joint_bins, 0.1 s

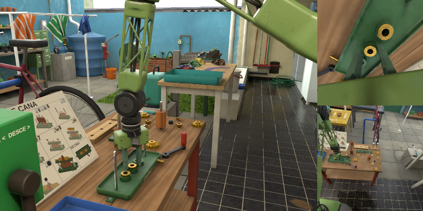R joints -13 54 118 0 8 -134, 736 153 31, 0 0 -100, 54 84 0, 39. Torso joints 775. Base. Camera 252 892 524, 44 -85 -29, -89 -46 0

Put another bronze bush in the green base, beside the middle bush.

128 127 128 128 129 128 113 128 128 128 128
